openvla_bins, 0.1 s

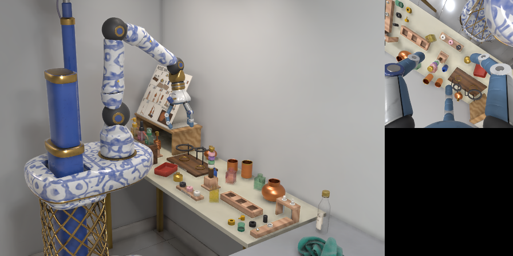R -39 -19 2196, 13 98 12, -57 -3 82, 97, tips 0 -60 147, 47 27 147, -47 27 147. Base. Camera 996, 1 -95 -32

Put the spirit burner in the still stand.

126 138 139 123 129 125 140 128 130 128 125 126 128 131 126 128 128 128 128
